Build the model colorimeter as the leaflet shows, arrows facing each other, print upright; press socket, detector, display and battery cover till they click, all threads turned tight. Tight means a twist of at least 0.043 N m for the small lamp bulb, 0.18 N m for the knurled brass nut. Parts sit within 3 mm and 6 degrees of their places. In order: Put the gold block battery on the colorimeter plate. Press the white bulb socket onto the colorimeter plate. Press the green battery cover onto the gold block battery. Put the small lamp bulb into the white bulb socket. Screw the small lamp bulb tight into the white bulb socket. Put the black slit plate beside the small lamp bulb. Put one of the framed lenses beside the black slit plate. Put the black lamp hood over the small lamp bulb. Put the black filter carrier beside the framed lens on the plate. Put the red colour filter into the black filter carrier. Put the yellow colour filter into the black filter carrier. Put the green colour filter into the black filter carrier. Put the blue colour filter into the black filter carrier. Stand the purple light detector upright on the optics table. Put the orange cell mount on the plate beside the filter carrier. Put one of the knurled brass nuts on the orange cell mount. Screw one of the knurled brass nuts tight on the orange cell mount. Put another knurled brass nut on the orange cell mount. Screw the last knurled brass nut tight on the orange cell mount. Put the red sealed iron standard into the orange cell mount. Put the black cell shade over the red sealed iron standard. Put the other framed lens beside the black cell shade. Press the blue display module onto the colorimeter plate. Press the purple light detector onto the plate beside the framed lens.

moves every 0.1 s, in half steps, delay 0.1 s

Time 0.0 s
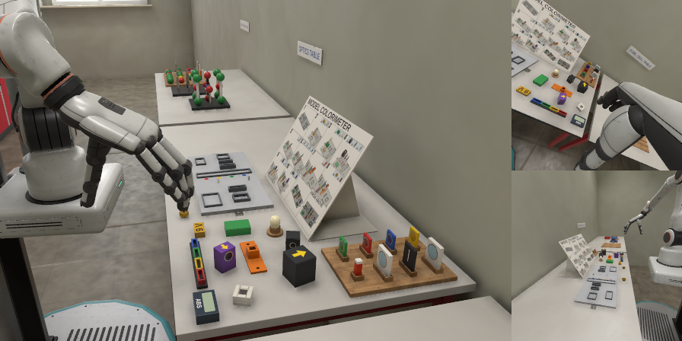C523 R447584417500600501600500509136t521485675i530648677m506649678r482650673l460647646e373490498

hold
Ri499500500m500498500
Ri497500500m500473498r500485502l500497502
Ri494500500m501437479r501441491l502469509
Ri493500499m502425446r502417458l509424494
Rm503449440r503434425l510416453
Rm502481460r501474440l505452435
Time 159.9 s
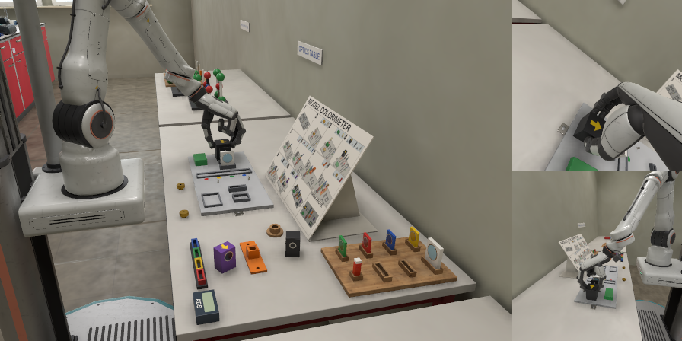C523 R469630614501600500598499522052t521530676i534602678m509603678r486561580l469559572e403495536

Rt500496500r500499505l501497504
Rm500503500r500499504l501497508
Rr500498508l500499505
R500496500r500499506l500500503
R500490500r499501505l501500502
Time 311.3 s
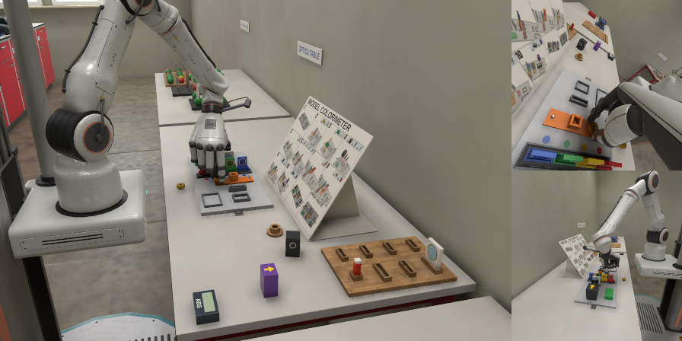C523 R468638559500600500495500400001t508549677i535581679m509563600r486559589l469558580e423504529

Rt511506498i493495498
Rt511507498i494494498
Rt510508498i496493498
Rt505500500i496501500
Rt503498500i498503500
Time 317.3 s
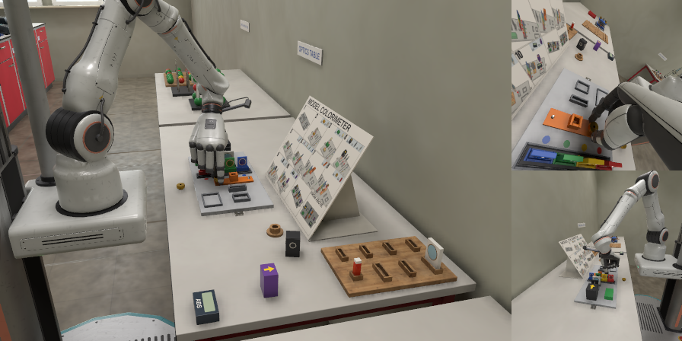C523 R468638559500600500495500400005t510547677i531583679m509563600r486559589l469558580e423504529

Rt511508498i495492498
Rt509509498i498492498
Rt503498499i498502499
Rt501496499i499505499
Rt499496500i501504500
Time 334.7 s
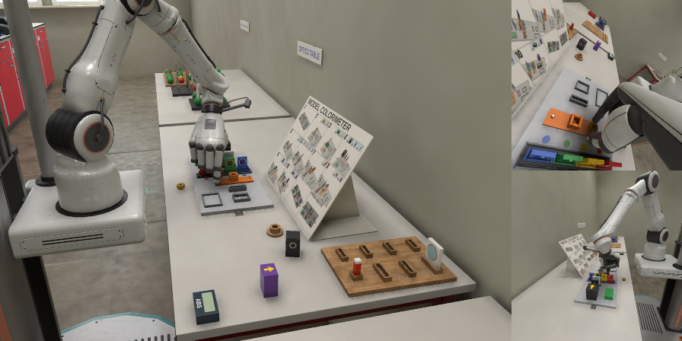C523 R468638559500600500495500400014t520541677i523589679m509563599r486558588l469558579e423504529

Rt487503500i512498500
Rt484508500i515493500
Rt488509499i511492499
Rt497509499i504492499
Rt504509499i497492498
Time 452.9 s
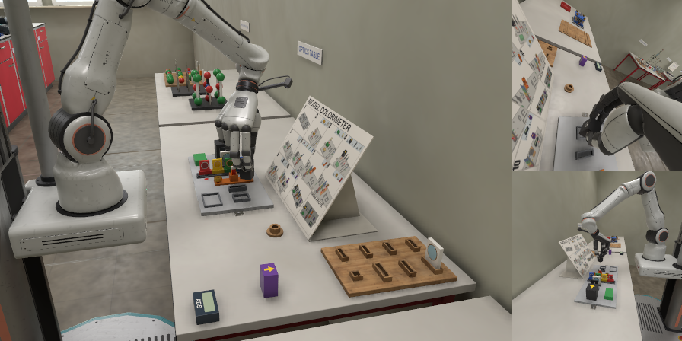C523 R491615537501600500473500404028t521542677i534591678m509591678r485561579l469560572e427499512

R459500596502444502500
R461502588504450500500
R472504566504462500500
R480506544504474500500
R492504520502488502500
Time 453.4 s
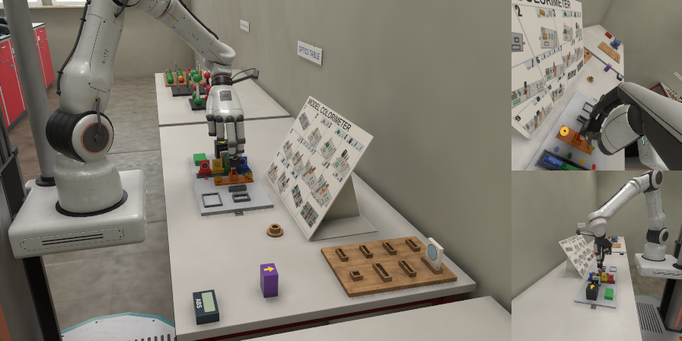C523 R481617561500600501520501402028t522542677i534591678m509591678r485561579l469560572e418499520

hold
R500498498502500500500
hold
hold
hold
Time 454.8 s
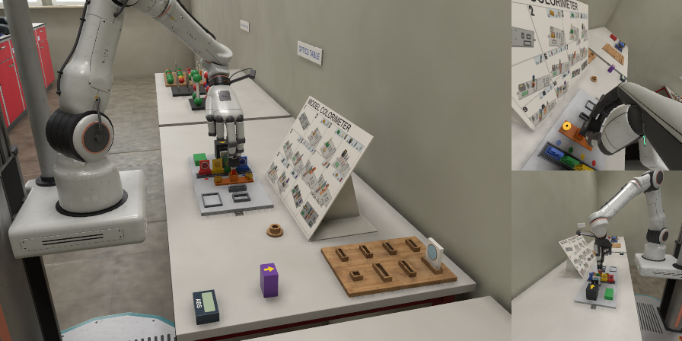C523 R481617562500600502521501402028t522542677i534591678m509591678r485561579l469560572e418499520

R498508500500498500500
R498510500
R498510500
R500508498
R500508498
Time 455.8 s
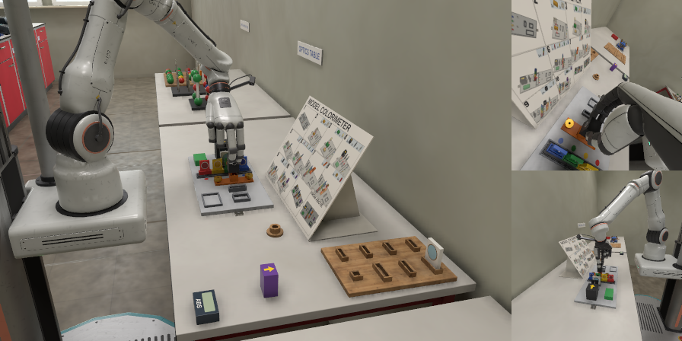C523 R481622562500600501522501402028t522542677i533591678m509591678r485561579l469560572e420500522

R500510498
R500508498
R498508498
R498508498
R498510498
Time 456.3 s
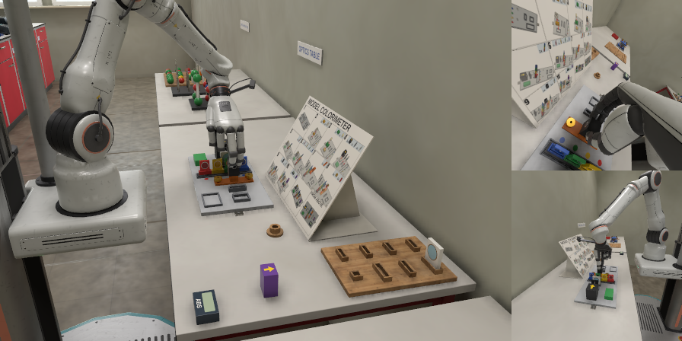C523 R481625562500600501522501402028t522542677i533591678m509591678r485561579l469560572e420501523

R500510498
R500508498
R500508498
R498508498
R498510498
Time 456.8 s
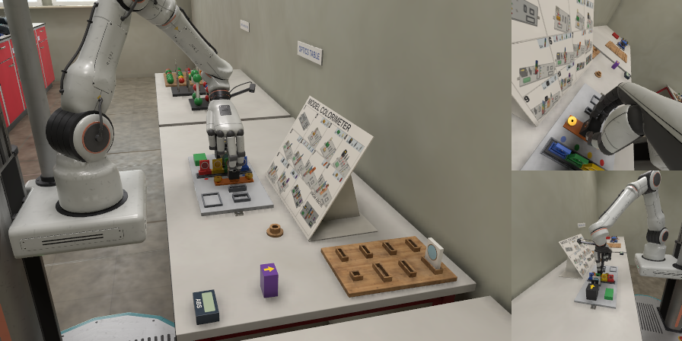C523 R481628562500600501522501402028t522542677i533591678m509591678r485561579l469560572e421502525

R500508498
R500508498
R500506498
R500498498
hold
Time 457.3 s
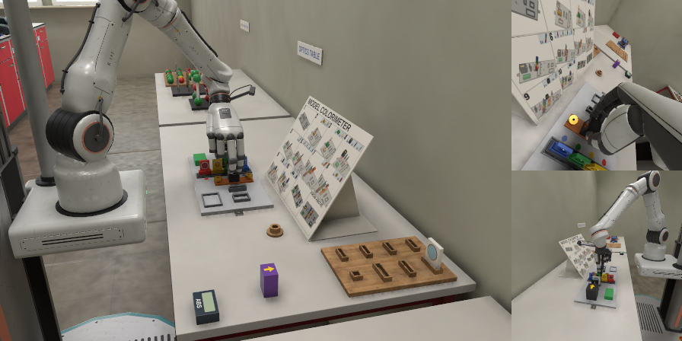C523 R481630562500600501522501402028t522542677i533591678m509591678r485561579l469560572e422502525

hold
hold
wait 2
Rt500516496i499492498m500493498
Rt500507498i500496499m500497499
Rt500499500i500501500m500500499
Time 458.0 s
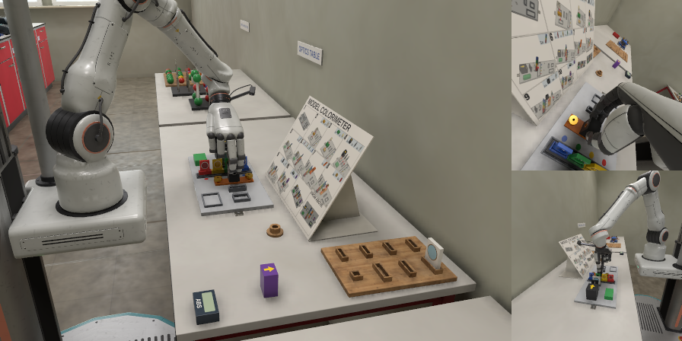C523 R481630562500600501522501402029t521542677i534591678m509592678r485561579l469560572e422502525

Rm500501500
Rt500499500i500502500m500502500
Rt500498500i500502500m500502500
Rt500496500i500504500m500504500
Rt500495500i500505500m500505500r500498506l501497504
Rm500503500r500498505l500498504
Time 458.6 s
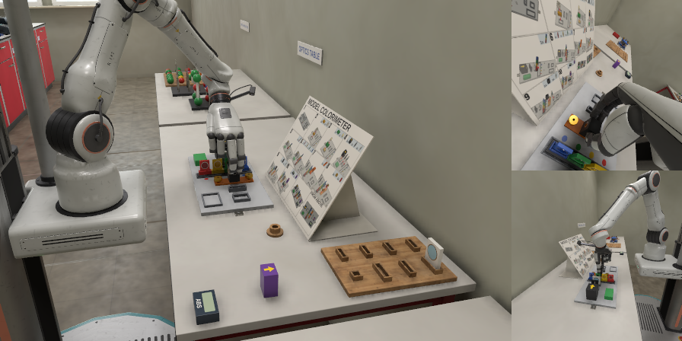C523 R481630562500600501522501402036t521538677i534595678m509595678r485561579l469560572e422502525

Rr500497509l501498507
Rr500500506l501499504
R498494498r500500505
R498486498r500500503l500500502
R500476498r500500503l500500502
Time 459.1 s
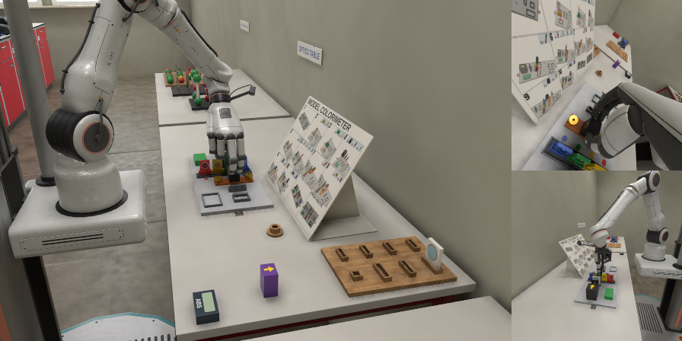C523 R481630562500600501522501402043t521534677i534599678m509598678r486558590l469556580e422502525

R500466498r500500502l501500502
R500464498r500499502l501500502
R498470498l501500502
R498482498
Rl501499501
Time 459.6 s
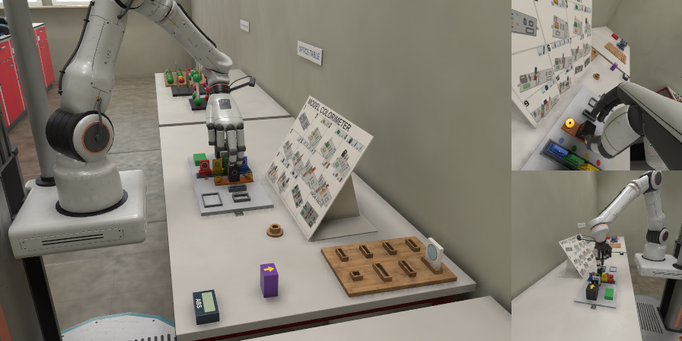C523 R481622562500600502522502403043t521534677i534599678m509598678r486557593l470556583e420500522

hold
hold
R508484476500496500500t500502500i500498500m500499500
R518472450500490500500t500505500i500494500m500495500
R528470424500484500500t500505500i500494500
R535476408500482500500t500505500i500494500m500495500
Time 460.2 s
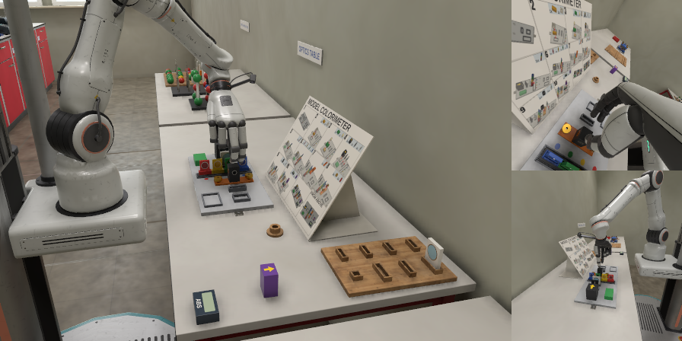C523 R483618555500600502527502404036t521538677i534594678m509595678r486557594l470555584e417496514

R539480400500480498500t500504500m500496500
R541484398498480498500t500502499i500498499m500499499
R543488398498480498500t500508498i499495499m499496499r500500497l500501498
R547490396498480498500t500501500i500499500m500499500r500501500l500500501
R547490398498480498500t500505499i500497499m500497499r500500498l500500499
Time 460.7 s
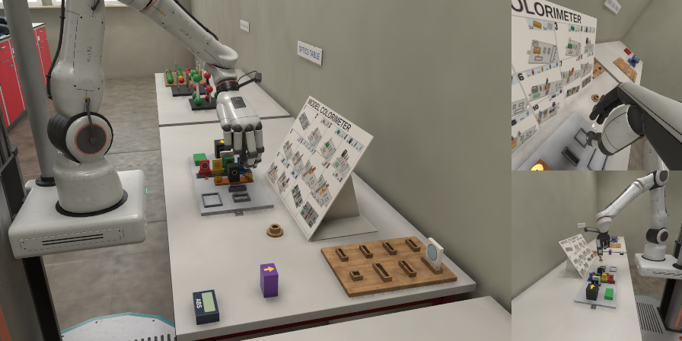C523 R495614529499600502545503411022t522545675i533588678m509589677r486557592l470556583e409492498

R549490400498478498500t501510497i500495498m500495498r500500496l501500496
R551492402498478498500t500498501i500502501m500501501r500500501l500500501
R553492400496478498500r500500503
R555494402496480496500l500500503
R557494404498480496500
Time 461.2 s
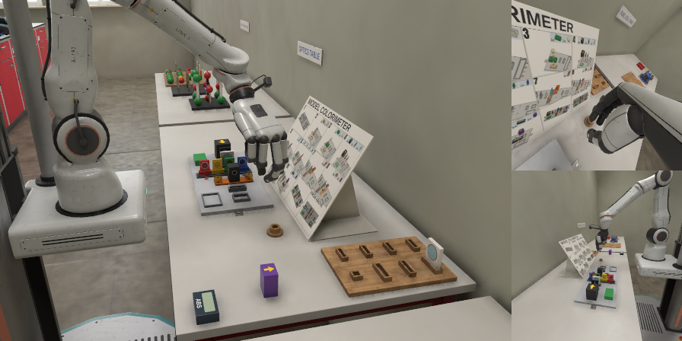C523 R508612502498600502562503422023t521545676i533589678m509589678r486557593l469555584e405491492

R559494404498478496500
R561494406498476496500
R563494408498476496500
R565496408498476496500
R569496412498476496500
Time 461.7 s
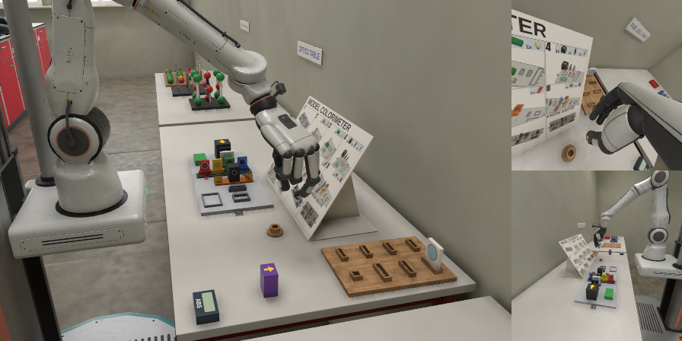C523 R525612477498600502578503437025t521544677i533589678m509590678r486557594l469556585e411491489

R571496414498476496500
R568498422498478496500
R564498432498478496500
R562498440498480496500
R558498446498480496500
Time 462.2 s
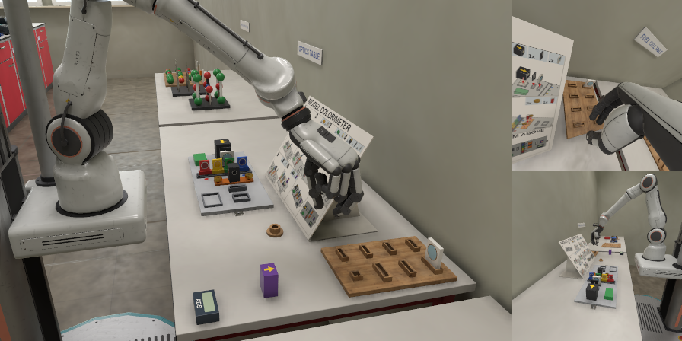C523 R543612457498600501590502456025t521544677i533589678m509590678r486557594l469556585e425495482

R556498452498480496500
R558500456498480496500
R562502460500480496500
R568502462500478498500
R578504468500474498500
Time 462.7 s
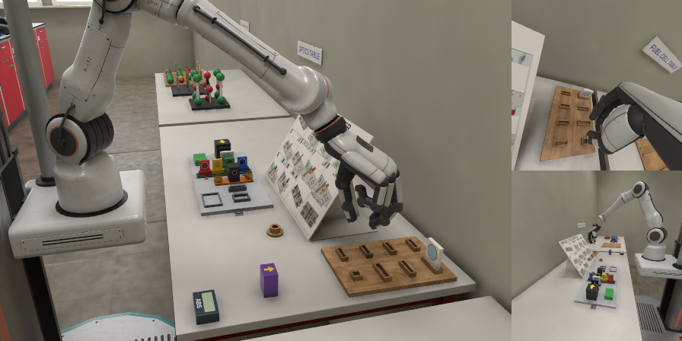C523 R559612445498600500597502474025t521544677i533589678m509590678r486557594l469556585e440503475

R588506475500470496500
R598510487500466496500
R604514499500464496500
R600520517502464496500
R590524529502468496500
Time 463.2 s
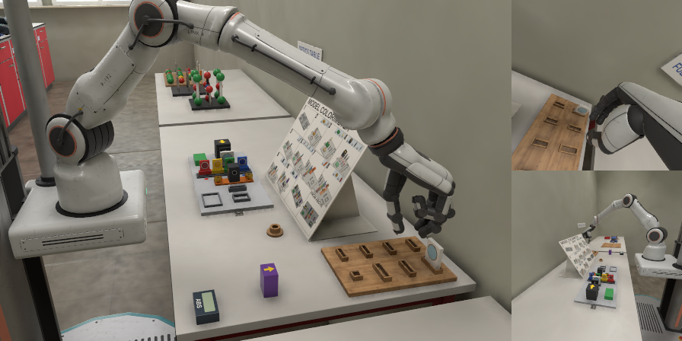C523 R581614441498600500600502501025t521544677i533589678m509590678r486557594l469556585e456517467

R564526528500478496500
R538524522500486496500
R516514514
hold
hold
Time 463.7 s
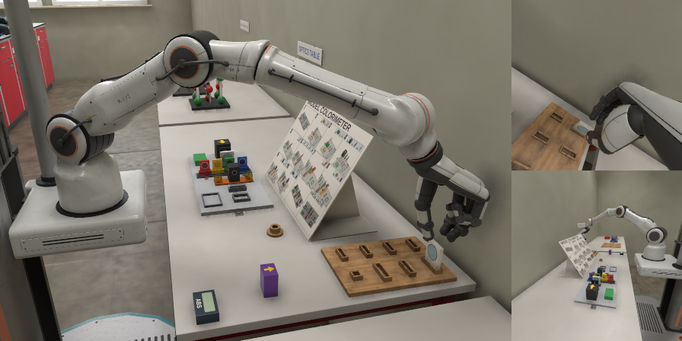C523 R596621446498600499598502520025t521544677i533589678m509590678r486557594l469556585e469533465

hold
hold
hold
R498498504
hold
R498496504
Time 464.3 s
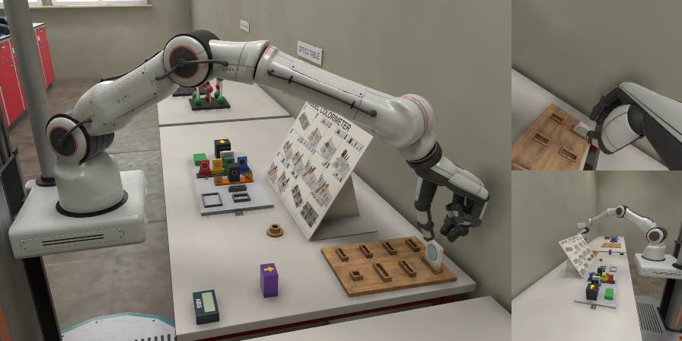C523 R596621447499600500598501519025t521544677i533589678m509590678r486557594l469556585e469533465

hold
hold
hold
R498508504
R498516506
R500526508502500498500
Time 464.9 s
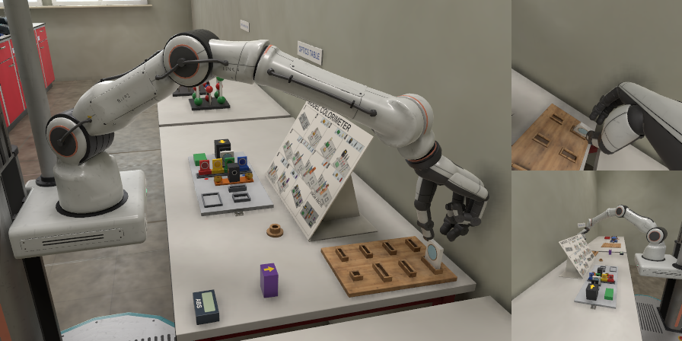C523 R596622447499600500598501519025t521544677i533589678m509590678r486557594l469556585e469533466

R500528508
R498526504
R498520502500500500500t500504500i500496500m500497500
R498514500t500503499i500498499m500499499
R498508500t500509498i500495499m500496499r500500498l501500498
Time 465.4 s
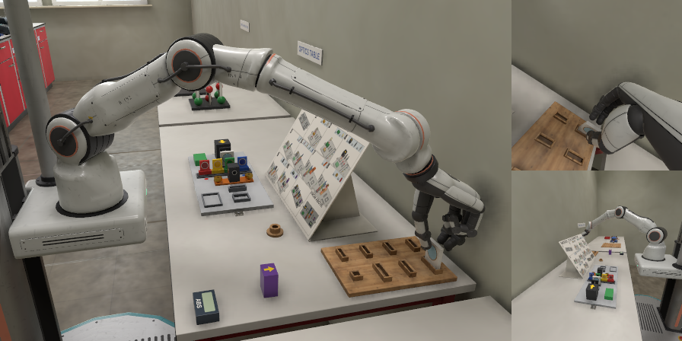C523 R596628448500600501598500520023t521544677i533588679m509589678r486557594l469556585e470535465

Rt500501500i500499500m500499500r499500500l501500500
Rt500505499i500496499m500497499r500500499l501500499
Rt500498501i500499500m500499500r500500501l500500501
Rt500501501i500496501m500496501
R498498502t500501501i500497501
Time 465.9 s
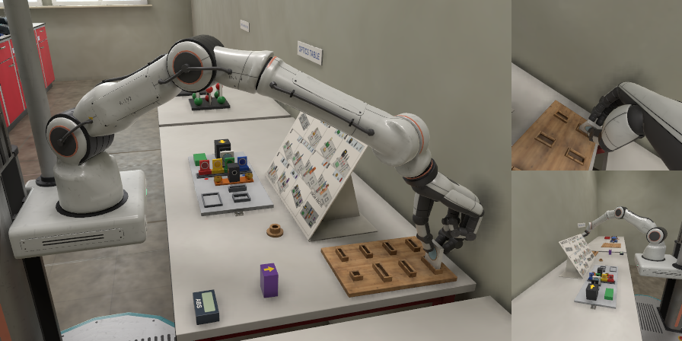C523 R596630448500600501598500520013t521549676i533583678m509585678r486557593l470555584e470535465

Rt500504500i500495500m500496500
Rt500505500i500493500m500494500
Rt500499500i500496500
Rt500501500m500499500
Rt501509497i499496498m500499498r500500499l501500499
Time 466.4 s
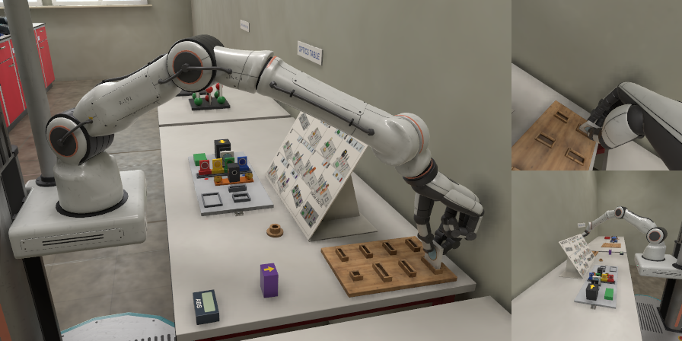C523 R597629448500600501598500519007t521550677i534577679m509579678r486557594l469556585e470535465

Rt501517495i499494497m499496497r500500496l501500496
Rt502520493i498491496m499493496
Rt502518494r500500496l501501496
R498496500r500500496l501501496
R498494500r500501496
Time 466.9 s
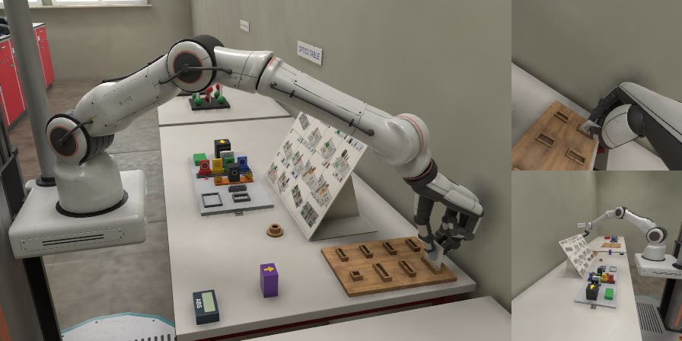C523 R597630448500600501598500519004t521553676i534578678m509579677r486557589l470556580e470535465

R498490500r500501496l500501497
R498484502r500501496l500501497
R498478502
R498472502r499501497l500501497
R498474500
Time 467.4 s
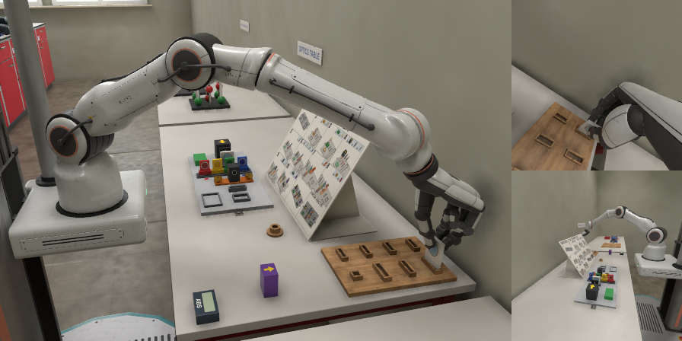C523 R597626448500600501598500519004t521553676i534578678m509579677r486558583l470558575e470535465

R498478500i498490497r500502498l500501498
hold
Rr500502498l500501499
hold
hold
R486472498500504500500
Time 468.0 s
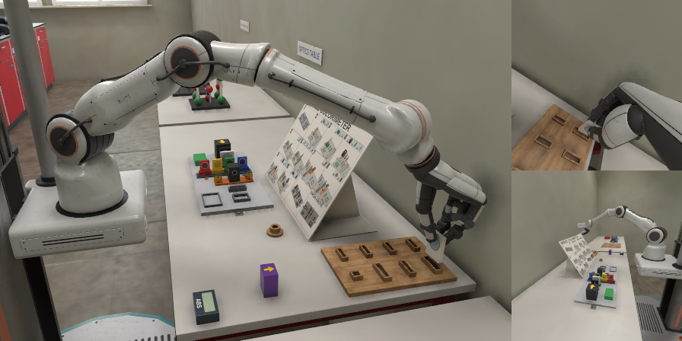C523 R597623448500600501598500519004t521553676i534577679m509579677r486560579l469560572e469533466

R472448494500510500500
R446434488500518498500
R422444486500526500500
R404452493500532500500
R398462503500536502500
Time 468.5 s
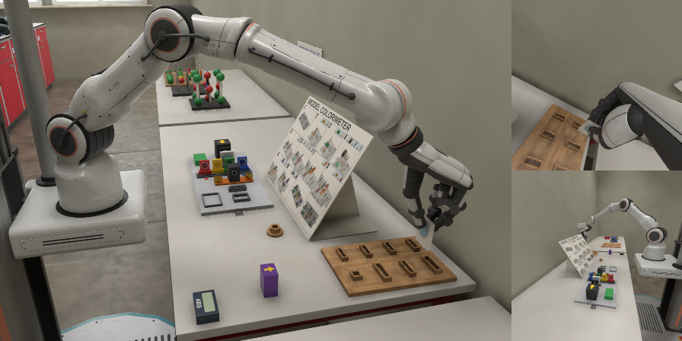C523 R586612446501600501600499507004t521553676i534577679m509579677r486561579l469560572e458519468

R398472515500536502500
R406478523500532502500
R414484531500528504500
R424488534500526504500
R432492536500524504500
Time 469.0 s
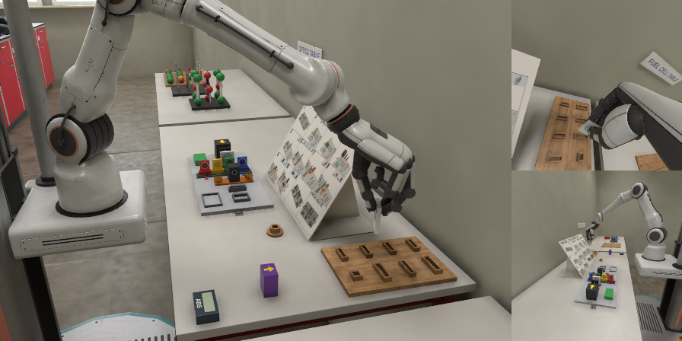C523 R559605450503600502596498473004t521553676i534577679m509579677r486561579l469560572e431498479

R436494538498522504500
R438494544498522504500
R438494548500522502500
R434496554500524502500
R430498562500526502500
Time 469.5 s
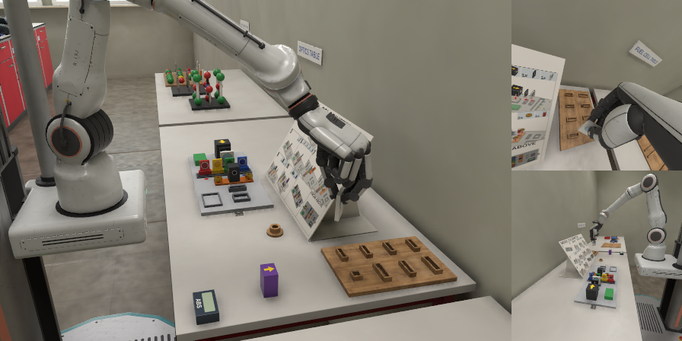C523 R543603460503600501589498454004t521553676i534577679m509579677r486561579l469560572e419493485

R426500572500528504500
R426502578500530504500
R427504582500530502500
R429504586500528502500
R431506588502528504500
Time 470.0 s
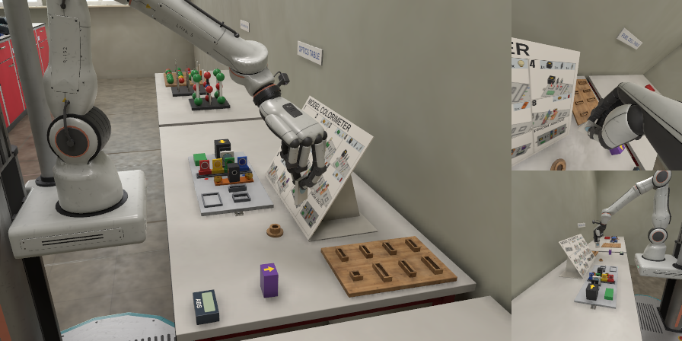C523 R522604481504600500572497430004t521553676i534577679m509579677r486561579l469560572e402490489

R433508590502528504500
R435510592502526504500
R439512594502526504500m500493497r499501500
R443514596502526504500i497489495
R445516596502526504500
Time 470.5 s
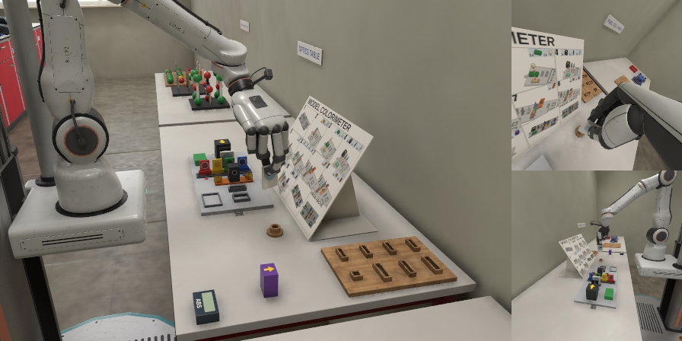C523 R506606502504600499554497416004t521553676i534577679m509579677r486561579l469560572e401490490

R447520596502526504500
R449522596502526504500
R451528600502524502500
R453532596502524502500
R457542590504522504500
